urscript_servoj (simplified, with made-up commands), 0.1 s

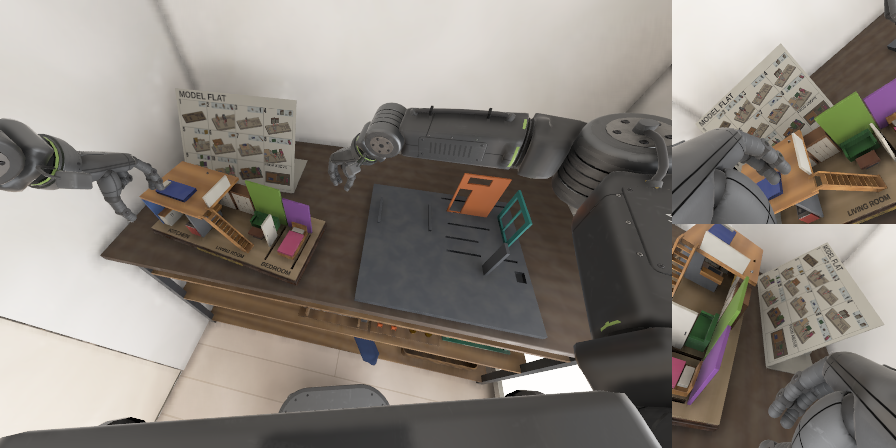R joints 94 32 -102 93 78 -46 27, 577 -44 220, -2 0 -100, 76 64 -2, 18, tips 13 24 104, 19 54 105, 5 54 105, -8 34 55, -18 33 50. L joints 108 86 -94 129 79 -69 35, 441 312 329, 0 0 -100, -99 17 0, 60, tips 13 -3 105, 20 -75 105, 5 -75 105, -8 -33 56, -18 -33 50. Torso joints 756. Base. Camera 129 -3 639, 61 -4 -79, -6 -100 0
right: servoj([1.6408, 0.5671, -1.7826, 1.6253, 1.3564, -0.8076, 0.4779])
right: rq_move(199)
right: set_thumb([0.013, 0.024, 0.104])
right: set_index([0.019, 0.054, 0.105])
right: set_middle([0.005, 0.054, 0.105])
right: set_ring([-0.008, 0.034, 0.055])
right: set_little([-0.018, 0.033, 0.050])
left: servoj([1.8806, 1.5058, -1.6330, 2.2464, 1.3779, -1.2112, 0.6178])
left: rq_move(66)
left: set_thumb([0.013, -0.003, 0.105])
left: set_index([0.020, -0.075, 0.105])
left: set_middle([0.005, -0.075, 0.105])
left: set_ring([-0.008, -0.033, 0.056])
left: set_little([-0.018, -0.033, 0.050])
set_torso([0.756])
set_base([0.000, 0.000, 0.0000])

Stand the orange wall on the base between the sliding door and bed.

right: servoj([1.6601, 0.7283, -1.8099, 1.6711, 1.3265, -0.8252, 0.5380])
right: set_thumb([0.013, 0.025, 0.104])
left: servoj([1.8790, 1.5060, -1.6345, 2.2470, 1.3751, -1.2099, 0.6184])
left: rq_move(65)
left: set_middle([0.005, -0.075, 0.106])
left: set_little([-0.018, -0.032, 0.050])
set_torso([0.757])
set_base([0.000, 0.000, 0.0002])
